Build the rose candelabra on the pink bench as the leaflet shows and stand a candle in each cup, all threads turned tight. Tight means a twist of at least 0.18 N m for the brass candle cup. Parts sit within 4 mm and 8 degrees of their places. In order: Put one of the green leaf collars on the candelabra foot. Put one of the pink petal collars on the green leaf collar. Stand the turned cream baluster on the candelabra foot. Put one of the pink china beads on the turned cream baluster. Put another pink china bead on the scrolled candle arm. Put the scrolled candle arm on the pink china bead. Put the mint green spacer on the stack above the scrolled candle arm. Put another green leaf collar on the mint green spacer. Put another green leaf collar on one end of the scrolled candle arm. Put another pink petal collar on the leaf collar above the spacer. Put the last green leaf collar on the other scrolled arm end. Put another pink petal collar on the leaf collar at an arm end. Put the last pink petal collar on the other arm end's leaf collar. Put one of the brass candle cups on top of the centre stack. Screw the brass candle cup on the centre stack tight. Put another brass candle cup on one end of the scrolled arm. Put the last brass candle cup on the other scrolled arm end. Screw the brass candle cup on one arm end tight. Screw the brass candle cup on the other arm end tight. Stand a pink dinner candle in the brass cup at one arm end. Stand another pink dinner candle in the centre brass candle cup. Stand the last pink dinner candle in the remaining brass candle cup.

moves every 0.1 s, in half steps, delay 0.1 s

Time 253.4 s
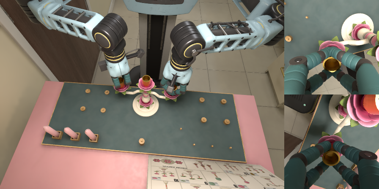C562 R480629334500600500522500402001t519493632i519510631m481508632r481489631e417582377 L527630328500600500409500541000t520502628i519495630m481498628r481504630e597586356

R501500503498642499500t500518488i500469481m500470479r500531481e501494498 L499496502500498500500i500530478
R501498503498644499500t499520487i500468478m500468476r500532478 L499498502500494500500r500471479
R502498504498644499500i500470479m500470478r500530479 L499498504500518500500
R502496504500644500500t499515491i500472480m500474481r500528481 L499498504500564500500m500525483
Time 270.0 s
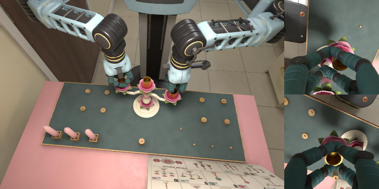C562 R480630335500600501595500530000t520500626i519506631m481508632r481501627e417581377 L527629328500600500507500400000t519504630i519494631m481488633r481495626e597584356

L496500499499562502500t499485492i500526484m500530482r500485491
L494502501499538502500t499492496i500517491m500521489r500494497
Lt499499499i500507496m500510495r500503501
Lt499501500i500504498m500507497r500506503
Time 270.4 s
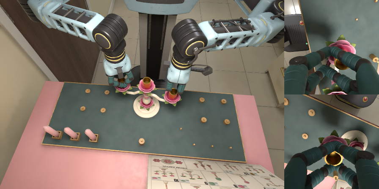C562 R480630335500600501595500530000t520500626i519506631m481508632r481500627e417582377 L528629328500600500478500402000t520504630i519493631m481488633r481496626e597584357

Lt499502500i500504498r500506502
Lt499498498i500510495m500512494r500499498
Rt499510494i500471480m500469478r500519487 Lt499501499i500507496m500509496r500498498
R500498500t499498500i500487491m500485490r500504497 L494500501t499509501i500497498m500498498r500507500
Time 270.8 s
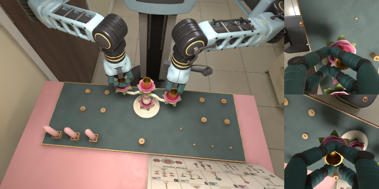C562 R480630335500600501595500530000t520500626i519507631m481508632r481501627e417582377 L527629328500600500477500403000t520504629i519492631m481491631r481503628e597584356

Rt499484504i500507498m500505497r500486503 Lt499518502i500486500m500488500r500518502
Rt499480505i500515500m500513499r500479504 L497498501t499520503i500483501m500484501r500521502
R499496502t499479505i500518502m500517501r500477505 L499500502t499519503m500487501
R501494503i500517502m500517501r500480503 L498500503t499514502i500493500r500511501
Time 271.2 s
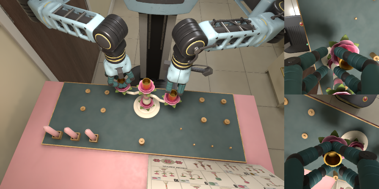C562 R480630335500600501595500530011t519485630i519512629m481512630r481488629e417581377 L528628327500600500478500403021t520518630i519481631m481481631r481518630e598584357

Rt500496501i500514501m500514501r500493501 Li500498500m500498500r500506501
Ri500509500m500505500r500499500 L497500501t499505501m500502500
R497488501t500502500i500504500m500498500r500503500 L499490502t499496499i500506498m500508498r500495499
R497468501i500499500 L502470504t499491498i500511497m500513496r500489497
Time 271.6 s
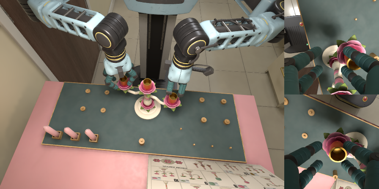C562 R481629335500600501595500530035t519478632i519529631m481526631r481477631e417581377 L528628327499600500477500403034t520526631i519477631m481478632r481525631e598584357

R492452494502494501500t500495499i500503499m500502500r500496500 L517452504t499489497i500513496m500514495r500486496
R482448483503484502500i500500499e509486494 L541444504500500500500i500510497e529472510
R472460466508472503500t500495500i500499500e513482492 L573462504500498500500t500503502i500494503m500491503r500505503
R464476454509462504500i500496500m500502500 L598496502500496500500m500489504r500508504
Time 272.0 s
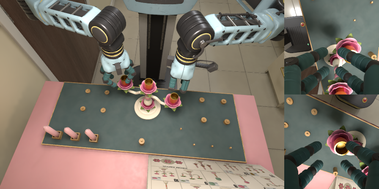C562 R478622333500600502594500535041t519474631i519531631m481526631r481475631e418578377 L532621328499600500477499403011t519516628i519489628m481491627r481513627e603580358

R460494446510456507500 L614528503i500491503
R455510442510454510500 L620548502501496498500m500495501
R453520441510454510500i500498500 L621556503501494498500
R452526443510454510500 L620560505
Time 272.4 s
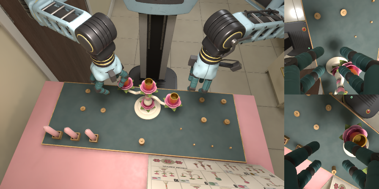C562 R472621324495600508582500557038t519473631i519528631m481527631r481473631e422577374 L550625328499600499479499402026t519521631i519479631m481480631r481521631e618584367

R452526443508452510500 L616558504501494498500
R452528443507452512500 L611556503
R452528443505452511500 L597548503501496498500e546504553
R452528443505454511500 L575538503e536500544
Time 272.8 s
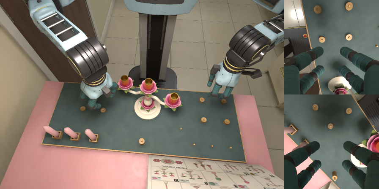C562 R463626313487598512561499579037t519473631i519527631m481527631r481473631e428578371 L572636328499600500482500402026t519521631i519479631m481479631r481521631e629586378

R452528443504454512500 L549522502
R452528443503452514500
R452526443503452514500 L508502503
R455526445503454514500 L501500503
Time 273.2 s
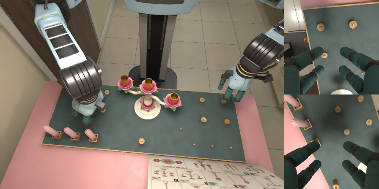C562 R456630304479597510541499591037t519473631i519527631m481527631r481473631e436579367 L578639328500600500483500401026t519521631i519479631m481479631r481521631e632586382

R459522453501460513500
R469518464499468512500
R479510478497480508500
R488506489
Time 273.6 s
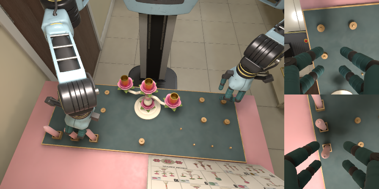C562 R449634296471595507520499598037t519473631i519527631m481527631r481473631e442580365 L578640328500600500483500401026t519521631i519479631m481479631r481521631e632586382

R494502498499496502500
hold
hold
hold
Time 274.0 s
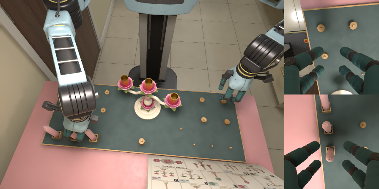C562 R448634295469595506517500598037t519473631i519527631m481527631r481473631e442580365 L578639328500600500483500401026t519521631i519479631m481479631r481521631e632586382

hold
hold
R498500503
R497500505 L496498502
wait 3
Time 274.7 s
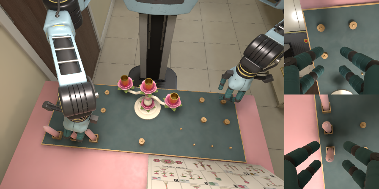C562 R448634295469595505517500598037t519473631i519527631m481527631r481473631e442580365 L578639328500600500483500401026t519521631i519479631m481479631r481521631e632586382

hold
R513488521498500496500t500506500i500495500m500495500r500505500 L490494500498492499500t500498499i500503499m500504499r500496499
R529476539498500492500 L478488497498484499500t500494498i500509497m500509497r500491497
R549460567497500486500t500506500r500506500 L460480495500472500500t500498499i500503499m500503499r500497499
R562450586497500483500t500504500i500495500m500495500r500505500 L448474494500464500500t500496499i500506498m500506498r500494498
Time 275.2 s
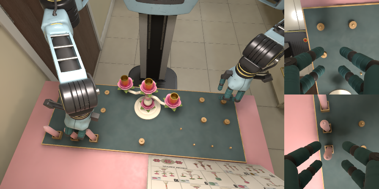C562 R452632299473596504517501598028t519479631i519522631m481523631r481478631e435578368 L575638327500600500491500400017t519517630i519484629m481485629r481516630e631586380

R572446600497500479500t500503499i500496499m500496499r500505499 L440472493500458500500t500502502i500497502m500496502r500504502
R579450607499500477500t500507498i500491498m500491498r500509497 L438470492500454500500
R584460611500500476500t500501500i500499500m500499500r500501500 L436470490500454500500t500502501i500496502
R587470613500500476500t500499501 L436470490500454500500
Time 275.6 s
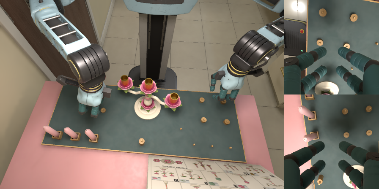C562 R464624314482598501517502599017t519484630i519517630m481517630r481484630e424576373 L566634326500600500513500401020t519519631i519483631m481482631r481518631e625586373

R586482612500500476500t500497501 L436470490497454501500r500501500
R580490606500500478500 L436470490497454501500
R566496588501500481500 L436470490499454502500
R549498567500500486500 L436470490500454500500e448482462
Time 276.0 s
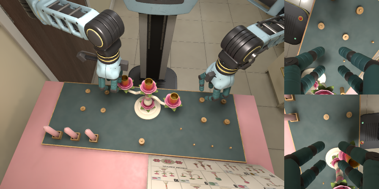C562 R479621333496600499517502599021t519481631i519519631m481519631r481482631e419577376 L555629324500600500542500409022t519519631i519481631m481481631r481519631e617585367

R531500540 L436470490500454500500
R515500520502500494500 L436470490500454500500
L436470490499454502500
L436472490499454502500
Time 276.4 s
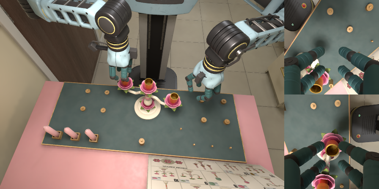C562 R483621337500600499517501599021t519481631i519519631m481519631r481482631e418578377 L544624322500600500564500423022t519519631i519481631m481481631r481519631e608582361

L436476490499454502500
L438482492500454500500
L441492491500456500500
L445498492498458499500
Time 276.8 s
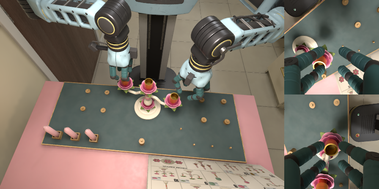C562 R483621338500600500517500599021t519481631i519519631m481519631r481482631e418578377 L535621320500600501580500441022t519519631i519481631m481481631r481519631e598580357

L456504494497466501500
L469504496497476501500
R501498503 L481504499499486502500
hold
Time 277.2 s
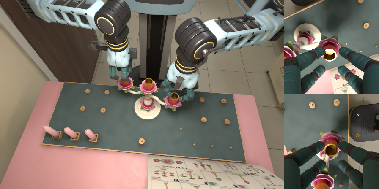C562 R483621338500600500517500599021t519481631i519519631m481519631r481482631e418578377 L527621318501600500590499457022t519519631i519481631m481481631r481519631e593580355

hold
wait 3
L502498501
L503498502
R502498501
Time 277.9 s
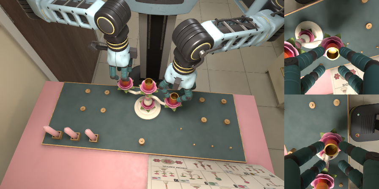C562 R483621338500600500517500599021t519481631i519519631m481519631r481482631e418578377 L527621318500600500591500458022t519519631i519481631m481481631r481519631e592581355

hold
hold
hold
R502514501 L503514502
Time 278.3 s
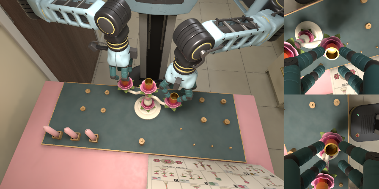C562 R483621337500600500517500599021t519481631i519519631m481519631r481482631e418578377 L527621318500600500591500458022t519519631i519481631m481481631r481519631e593581355

R503530502 L503530502
R503538502 L502538504
R503534502 L502536504
R502528501 L502528504
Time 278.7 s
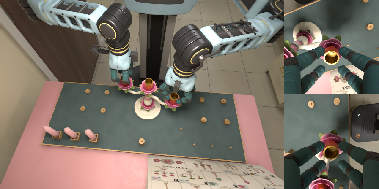C562 R484626337500600500517500599021t519481631i519519631m481519631r481482631e418580377 L527627318500600500591500458022t519519631i519481631m481481631r481519631e593583355

R501524503 L501524503
R501516503 L501516503
hold
hold
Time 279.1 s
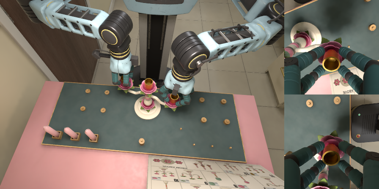C562 R484630337500600500517500599021t519481631i519519631m481519631r481482631e418582377 L527630319500600500591500458022t519519631i519481631m481481631r481519631e594585355

Rt500505500i500496500m500496500r500505500 Lt500495500i500505500m500506500r500494500
hold
Rt500505500r500505500 Lt500495500i500505500
Rt500505500i500496500m500496500r500505500 Lt500495500i500505500m500506500r500494500
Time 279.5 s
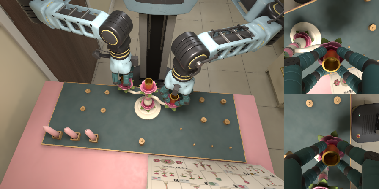C562 R484630337500600500517500599014t519486631i519516631m481516631r481486631e418582377 L527630319500600500591500458013t519514631i519485631m481486631r481514631e594585355

Rt500505500i500496500m500496500r500505500 Lt500495500i500505500m500506500r500494500
Rt500505500i500496500m500496500r500505500 Lt500495500i500505500m500506500r500494500
Rt500501500i500496500m500496500r500505500 Lt500495500i500505500m500500499r500494500
Ri500496501m500496501r500506500 Lt500496498i500506497m500507497r500493497
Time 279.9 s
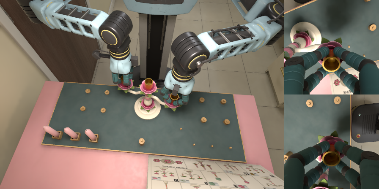C562 R484630337500600500517500599005t519490632i519512631m481512631r481490631e418582377 L527630319500600500591500458005t519510631i519489632m481489632r481510632e594585355

Ri500496500m500496500 Lt500489494i500519490m500520490r500481490
Ri500495500m500495500r500505499 Lt500484491i500526485m500528485r500474484
Ri500494500m500497500 Li500524487r500476486
Rt500509496i500488494m500488494r500515493 Li500523486m500522487r500479487
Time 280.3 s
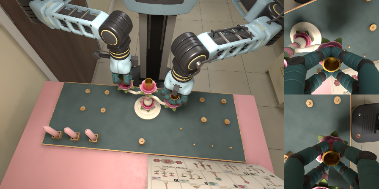C562 R484630337500600500517500599004t519489631i519509632m481509632r481492632e418582377 L527630319500600500591500458000t520502628i519495629m481497629r481503629e594585355

Rt500516492i500479488m500479488r500524486 Lt499488493i500524485m500523485r500477485
Rt500517492i500477486m500477486r500527484 Lt499486492i500527482m500526482r500474482
Rt499515492i500478486m500477486r500526484 L503496502500506500500t498485491i500528480m500527480r500473480
Rt499515492i500475484m500475484r500528482 L503496502500538500500
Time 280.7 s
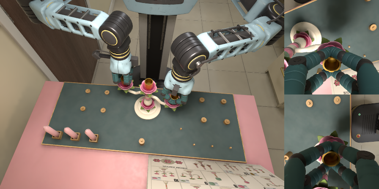C562 R484630337500600500517500598000t519495629i519506630m481506630r481494631e418582377 L527630319500600500590500456000t520502627i519495630m481497629r481503629e594585356

Rt499516491i500472481m500473482r500531479 L502496501500576500500e500490500
Rt499518490i500470479m500471480r500533477 L502496501500606500500
Rr500533476 L502496501498612499500m500526481
L501496503500582500500i500531479
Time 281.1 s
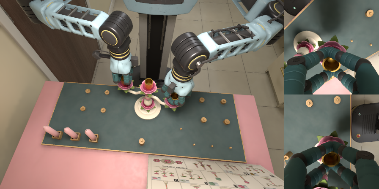C562 R484630337501600500517500598000t520498627i519505630m481505630r481494631e418582377 L527630318500600500560500420000t520498626i519492631m481501627r481508631e594584355

L502496504500546500500t498490494m500523483r500467477
L502494504500518500500i500533478
Rm500471480 Lr500465476
Li500534477
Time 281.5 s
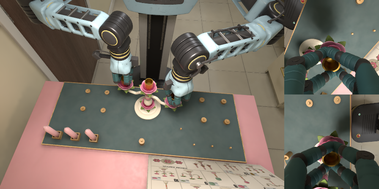C562 R484630337500600500517500598000t520499627i519505630m481505630r481494631e418582377 L527630318500600500543500410000t520498626i519490632m481503627r481510632e594584355

Lr500464475
Ri500470478 L501496503499520502500t498489494
Rr500533476 L501496503500552500500
L501496503500566500500
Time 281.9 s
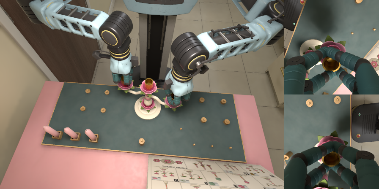C562 R484630337500600500517500598000t520499627i519505630m481504630r481494631e418582377 L527630318500600500534500406000t520498626i519490632m481503627r481510632e594584355

L501496503500550500500
Li500535476m500522484
Lr500463475
hold
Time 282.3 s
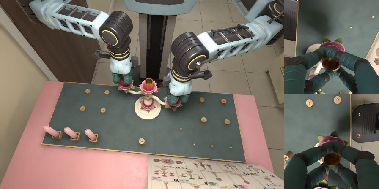C562 R484630337500600500517500599000t520500627i519506630m481504630r481494631e418582377 L527630319500600500514500401000t520497626i519490632m481503626r481510633e594584355

hold
R501496503500538500500
R501496503500578500500
R501498503500608500500e502494497
R501496503500612500500r500531477 Lt498489493
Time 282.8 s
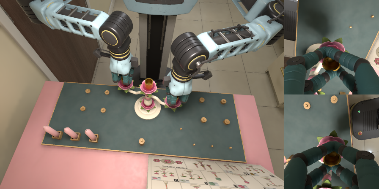C562 R484630337500600500541500591000t520499627i519505630m481504629r481497630e418582377 L527630318500600500514500401000t520497626i519490632m481503626r481510633e594584355

R501496503500582500500r500529479
R501496503500546500500m500469479
hold
Rm500467478r500525480
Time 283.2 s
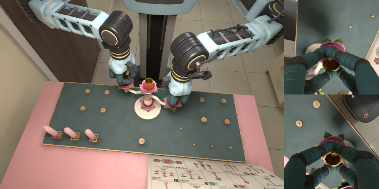C562 R483630338500600500575500566000t520497627i519505630m481509631r481502629e418581377 L527630318500600500514500401000t520497626i519490632m481503626r481510633e594584355

Rm500466477
hold
R502498501498490499500t499513493i500474482m500469480r500521484 L504498505500488500500t499492495i500532479m500518487r500466478
R502498501498464499500t499501499i500489492m500485491r500505494 L504498505500462500500t499504500i500516490m500502497r500482489
R502496501498454499500t499487503i500508499m500504498r500484501 L504498505500452500500t499518504i500497498m500483503r500503497
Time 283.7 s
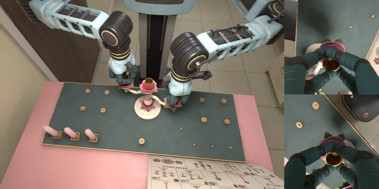C562 R483630337500600501573500568000t520497627i519505631m481509632r481502629e418581377 L527630318500600500517500401000t521498626i519490632m481503626r481511633e594584355

R502496501498464499500t499482504i500517501m500513500r500477503 L502496504499462502500t499519505i500489500m500476505r500510499
R501494503t499481504i500520502m500517502r500476503 Lt499524505i500485500r500510499
R499494504i500520503m500516502r500476503 L501494503t498517503i500486501m500478505
R502494504t500497500i500515501m500511501r500491501 Lt499507501i500494500m500489501
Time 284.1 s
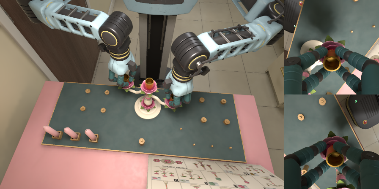C562 R483630338500600500559500581025t519478631i519520631m481521631r481479631e418581377 L527630319500600500537500407027t519522631i519479631m481481631r481519631e594584355

Ri500510500m500507500r500499500 L501496498t499500500i500499500m500497500
R503486502r500504500 L503486499t500497500i500502500m500501500
R501470503i500502500m500499500 L503468502e497480498
R493452495501496503500t500495500m500501500r500497500 L509454504
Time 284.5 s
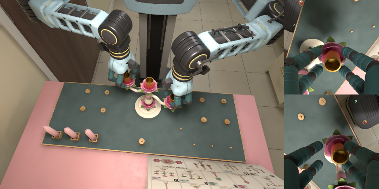C562 R484628337500600500559500581035t519479631i519529631m481527631r481478631e418580377 L527628318500600500536500407028t519522631i519478631m481478631r481521631e594583355

R486438485502492504500i500498500m500500499 L520454509t500499500
R470442465504484508500i500497500m500501500 L530464509
R455452442507476512500 L538478509
R441478423507468515500 L551494511
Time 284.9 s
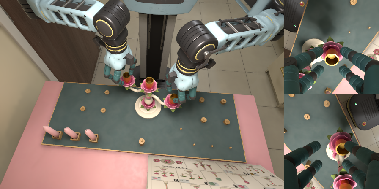C562 R479618332497600502552500585038t519474631i519527631m481527631r481474631e420576376 L531621319499600500536500407026t519521631i519479631m481478631r481521631e597580356

R432510412508464517500r500499500 L570510514
R427534409506462519500 L594528518
R426548410505462521500 L612542523501500498500
R426550410504460519500 L625552527
